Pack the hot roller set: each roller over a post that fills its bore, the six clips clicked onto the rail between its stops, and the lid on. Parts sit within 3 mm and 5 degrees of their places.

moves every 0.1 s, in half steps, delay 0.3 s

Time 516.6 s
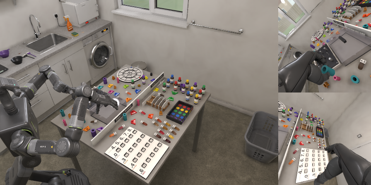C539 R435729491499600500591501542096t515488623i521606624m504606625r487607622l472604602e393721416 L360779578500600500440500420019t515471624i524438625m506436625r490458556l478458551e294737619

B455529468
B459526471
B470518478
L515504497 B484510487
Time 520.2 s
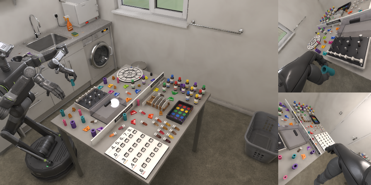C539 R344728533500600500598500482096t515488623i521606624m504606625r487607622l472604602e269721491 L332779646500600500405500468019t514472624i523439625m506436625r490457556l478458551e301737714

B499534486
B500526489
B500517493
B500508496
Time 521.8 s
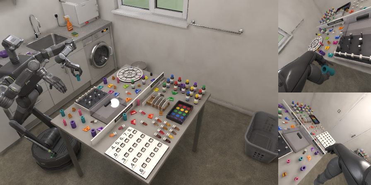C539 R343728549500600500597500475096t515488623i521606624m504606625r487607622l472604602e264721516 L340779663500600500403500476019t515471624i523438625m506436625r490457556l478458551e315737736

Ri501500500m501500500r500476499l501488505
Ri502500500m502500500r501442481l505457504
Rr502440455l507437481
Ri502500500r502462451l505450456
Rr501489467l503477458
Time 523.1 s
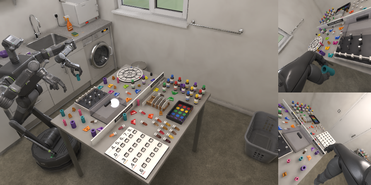C539 R342730550500600500597500475094t515491624i524598626m506602625r490540567l478539560e263722515 L340777663500600500403500476019t515471624i523438625m506436625r490457556l478458551e316735735

R484580503500504500500t500514500i500488500m501488500 L573518436
R482582505t500512500i500495500m501488500 L573524436
R480584507500502500500t500510500i500495500m500490500 L573528438e524512433
R480584505500502500500t500503500m500495500 L571530440498498498500e522512431
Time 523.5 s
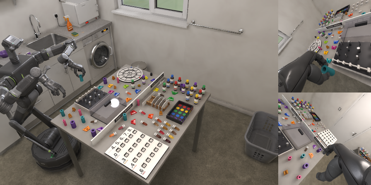C539 R339745550500600500596500473063t515506624i524582625m506587625r490540566l478539559e260729511 L352775653500600500403500475019t515471624i523438625m506436625r490457556l478458551e321732725

R480586505500504500500t500502500m500497500 L569530440e518514433
R482584505 L563530444e516518431
R482580505500502498500t500510498i499495499m500494498r500501498l501500499 L556524453
R482586505500502500500t500502500i500499500m500499500r500501500l501500500 L542524464
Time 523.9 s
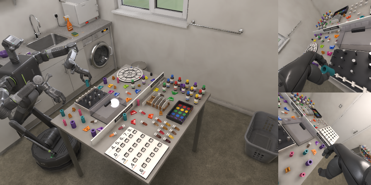C539 R336765551500600500596500471040t515518624i524574625m506574625r490540566l478539559e254739507 L369782638499600500403500474019t515471624i523438625m506436625r490457556l478458551e328736707

R482582507500504500500i500501500m500501500 L531514474
R482580507r500500501 L513508489500498498500
R482576507500502500500
R484570505500502500500
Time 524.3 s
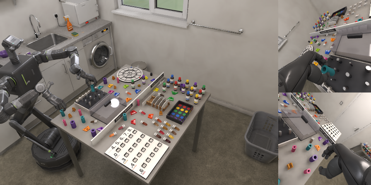C539 R332783551500600500595500469032t515523624i523571625m507571625r490541566l479539559e250746506 L380787628500600500403500474019t515471624i523438625m506436625r490457556l478458551e329738697

R486562505500502500500
R490552505500502500500
R492538504
R494518504
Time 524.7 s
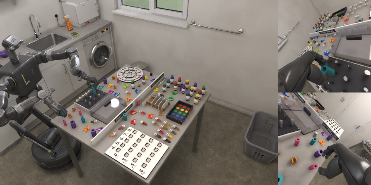C539 R329799552500600500594500467037t515521624i524573625m507573625r490541566l479539559e248752505 L381788627500600500404500473019t515471624i523438625m506436625r490457556l478458551e330739696

hold
hold
hold
hold
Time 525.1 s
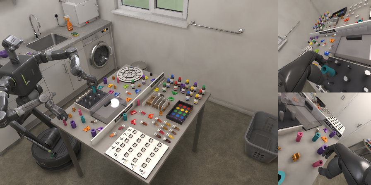C539 R328806552500600500594500466037t515521624i524573625m507573625r490541566l479539559e247755506 L381788627501600500404501473019t515471624i523438625m506436625r490457556l478458551e330739696

L500498502
R498496502 L500498504
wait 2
R498496504
hold
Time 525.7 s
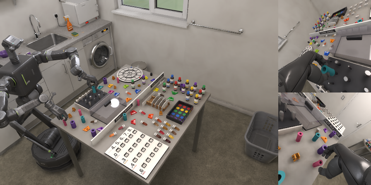C539 R328806552500600500594500466037t515521624i524573625m507573625r490541566l479539559e247755506 L381788627501600500404501473019t515471624i523438625m506436625r490457556l478458551e330739696

hold
L500498502
L502502500498500498500
L502510500
L500520502
L498530504
L498540502
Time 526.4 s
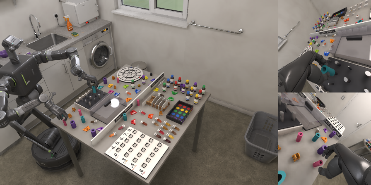C539 R328805553500600500594500466037t515521624i524573625m507573625r490541566l479539559e247754506 L382789627501600499404501473019t515471624i523438625m506436625r490457556l478458551e330739696

L498540502
L498536502
L498526502
L500516502
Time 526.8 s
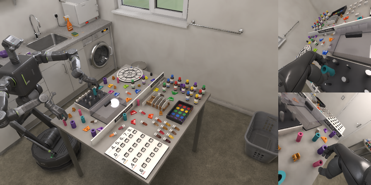C539 R328806553500600500594500466037t515521624i524573625m507573625r490541566l479539559e247754506 L382797627501600499404501473019t515471624i523438625m506436625r490457556l478458551e330744696

L498508502
hold
hold
hold
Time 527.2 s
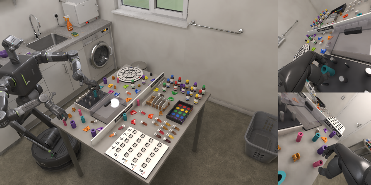C539 R328805553500600500594500467037t515521624i524573625m507573625r490541566l479539559e247754506 L382801627501600499404501473019t515471624i523438625m506436625r490457556l478458551e330746696

R502508500t500505500i500497500m500497500 Lt500490497i499505498m500505498
R502518500t500510500i500491500m500491500 L498498502t500498500i500501500m500501500
R502530500t500512500i500489500m500489500 Lt500501500i500499500m500499500
R500534502t500511500i500488500m500488500 L500496502t500501500i500498500m500498500
R498524502t500502500i500499500m500499500 L500474504t500501500i500498500m500498500
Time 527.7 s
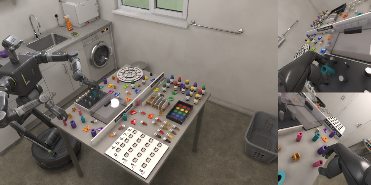C539 R328807552500600500594500467033t515523624i524572625m507571625r490541566l479539559e247755506 L382801627501600499404501473020t514472624i523438625m506436625r490457556l478458551e330746696

Rt501506498i499498499m500499499r500500498l500500499 L505454510t500502500i500497500m500498500
R498500502t501512495i499497498m499497497r500500497l500500497 L522456537500502500500t501506500i500492500m500494500r500501502l500501501
Rt501514495i499493498m499494497 L542470566500504500500t501507500i500492500m500494500r500500504l501503503
Ri499493498r500500497l501500497 L555488585t500504500r500501505l500501504
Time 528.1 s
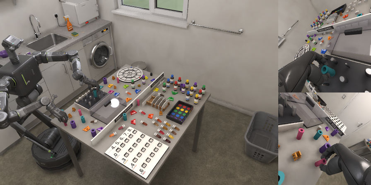C539 R328812552500600500594500467015t515533624i524563625m507562625r490541566l479539559e247757506 L382797628501600499404501473025t514474624i523435625m506433625r490457556l478458551e330744696

R500492504i499492498m500493498r500500497l501501497 L559500591500504500500r500501503l500501503e491498553
R500472506 L559510591t500499500m500499500r500503504l500500506e489500549
R503446512500498498500t501512496r500500497l500500498 L557510587500504500500t500498500r500502504e490504541
R514428531500492498500t501513496i499492498l500500498 L555514587e488510539
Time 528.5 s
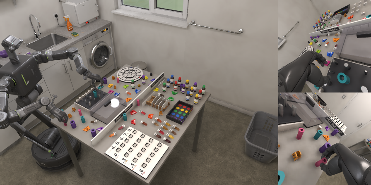C539 R329812553500600500594500467011t515535623i524562625m506561624r490540562l479539555e247757506 L393794643501600500403501476039t515482624i523428625m506428625r490458561l478460554e328743707

R527424555500484500500r500500497l500500498 L555518587500504500500r500500502l501500501e490512533
R538430576500480500500e570472528 L557518587r500500502e491510523
R545444588500476502500 L559520589500502500500e495512514
R547458594500474500500r499501498l500501499 L557518587500504498500e498512508
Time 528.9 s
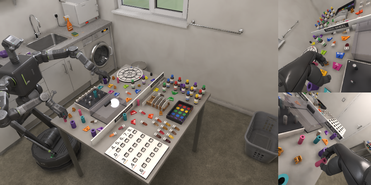C539 R331802557501600500595499470011t515535623i524561625m506561624r490540559l479540553e250754507 L403797659501600500403500478038t515480624i523427625m506427625r490460565l478460559e326744713

R547466596500474500500 L555520585
R547470596500474498500 L550518579500502498500
R547476598500474498500r500502499l500501499 L546518572502502500500
R547480598500474500500 L537512556
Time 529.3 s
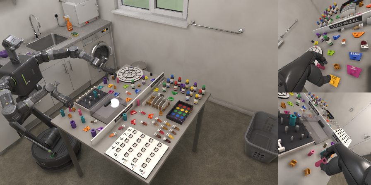C539 R340791575500600500599500487011t515535623i524561625m506561624r490541557l479540552e265750514 L416801677500600500402500480038t515480624i523427625m506427625r490460566l479461559e325746717

R549484597500472500500 L526510539500502498500
R549488597502472498500 L513504521500502498500
R549490597502472498500
R547492598500472498500
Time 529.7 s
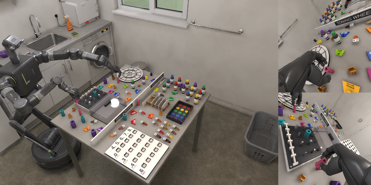C539 R351787596500600500600501506011t515535623i524561625m506561624r490543556l478542551e280748527 L425805691500600500402500482038t515480624i523427625m506427625r490460566l479461559e326749713

R547496594500474498500 L496496498
R547500592500474498500
R543504584502478500500
R534508566502482498500 L496496498
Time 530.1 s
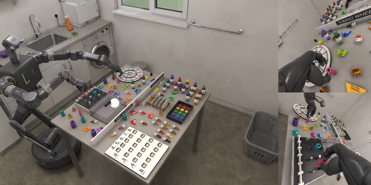C539 R362785616500600499596500526011t515535623i524561625m506561624r490543556l478542551e292746543 L426806692501600500402501483038t515480624i523427625m506427625r490460566l479461559e326750712

R522510545502486498500
R511508521
Ri498492497
hold
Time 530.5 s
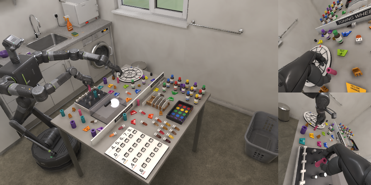C539 R371787634500600500591500542011t515535623i524561625m506561624r490543556l478542551e299746562 L426806693501600500402501482038t515480624i523427625m506427625r490460566l479461559e326750712

hold
hold
hold
hold
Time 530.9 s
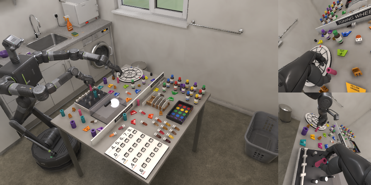C539 R372788634500600500591500543011t515535624i524561625m506560624r490543556l478542551e299747563 L426806693501600500402501482038t515480624i523427625m506427625r490460566l479461559e326750712

R496498496 L496496494
hold
R496498496
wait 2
R496500496502500498500
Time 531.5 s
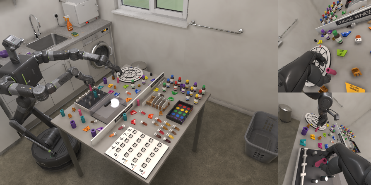C539 R372788634500600500591500542011t515535624i524561625m506560624r490543556l478542551e299747562 L426806692501600500402501482038t515480624i523427625m506427625r490460566l479461559e326750712

R496506496504500498500
R498514496
R498522498502500500500 L496496498
R498532498
R498540498
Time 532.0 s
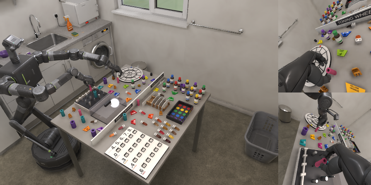C539 R371789634501600502591498542011t515535624i524561625m506560624r490543556l478542551e299748561 L426806692501600500402501482038t515480624i523427625m506427625r490460566l479461559e326750712

R496540498
R498532498
R498524498
R498512498
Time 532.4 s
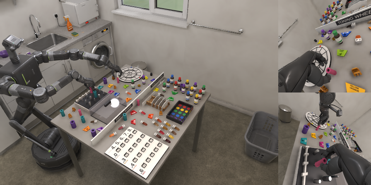C539 R371797634501600502591498542011t515535624i524561625m506560624r490543556l478542551e298752561 L426806692501600500402501482038t515480624i523427625m506427625r490460566l479461559e326750712

R496504498
hold
R498498498
hold
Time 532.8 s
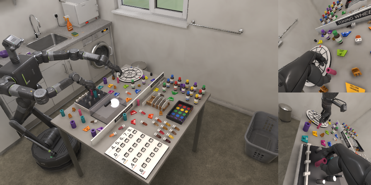C539 R371801634501600502591498542011t515535624i524561625m506560624r490543556l478542551e298754561 L426806692501600500402501482038t515480624i523427625m506427625r490460566l479461559e326750712

hold
R498498498t500506498i499496499m500497499 L496506500t500494500i500505500m500506500
Rt500501500i500499500m500499500 L498516500t500489500i500511500m500511500
Rt500499500i500501500m500501500 L498530500t500488500i500512500m500512500
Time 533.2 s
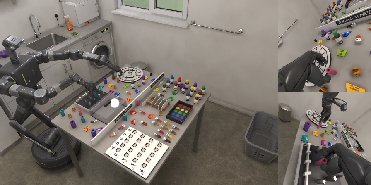C539 R371802634501600502591498542011t515535624i524561625m506560624r490543556l478542551e298754561 L426806692501600500402501482038t515480624i523427625m506427625r490460566l479461559e326750712

R496494498t500499500i500502500m500502500 L498534498t500489500i500511500m500511500
R494474496t500498500i500502500m500503500 L496522498t500497499i500502499m500502499r500500499
R485452489t500498500i500503500m500503500e497486486 Lt501491497i499504498m500502498r500499498l500500498
R460452462t500491500i500509500m500509500r500500503l500499503 Lt502485494i499506497m500504497r500500497
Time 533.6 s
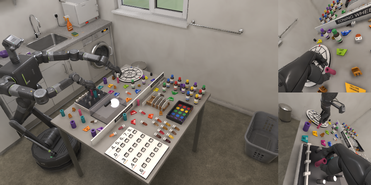C539 R371802634501600502591498542014t515533624i524562625m506561625r490543556l478542551e298754561 L426810692500600500402500482017t515470625i524438626m506438625r490460566l479461559e326753710

R430474436t500486500i500514500m500513500r500499504 L496498498r500500497l501500497
R413494417i498507498m500511499r500498507l501498506 Li499509498m499506498r500500497
R407508405t500492500i495490498l500499503 L492492494i498509497r500500497l501499498
R407514411498500502500i498494499m500501500r500500503 L492472492r500500497l500500498
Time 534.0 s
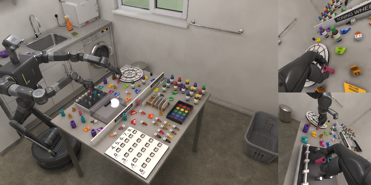C539 R368795631502600503590497543026t515530624i525573627m506568626r490543557l478541551e297752556 L427813693501600500402500482012t515466623i524439625m506440624r490460564l479460558e326753710

R411518419i500497501r500500502l500500502 L494448494m500505498r500500497l500500498
R414520425r500500502 L483428481e501462520
R414524423498500502500 L470420462t502487496r500499497l500499498e497456526
R413524421i500499500r500500502l501500502 L455428440
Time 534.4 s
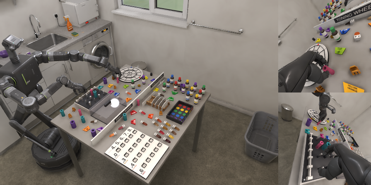C539 R351795614502600502591497542046t515518624i523579624m506579625r490541563l478540556e286753535 L426811691501600500402501483011t515466623i524439625m505441624r490460561l479460555e326753711

R411526419498500502500r500499501 L446440425
R416524420 L441454415r500499499l500499498
R424522430 L439468413
R439518443 L439476413e505484486
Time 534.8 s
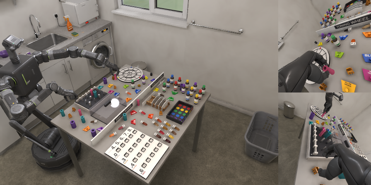C539 R334800598502600501591498542045t515517624i524577626m506577625r490541565l478539558e270756519 L421796685501600500402501482011t515466623i523439625m506441624r490459558l479459553e325745716

R454514458498500502500 L437482411i499509497r499499499e509484477
R477506479 L439488413e510488471
R492504494 L439496415e508496471
L441494417e510496465
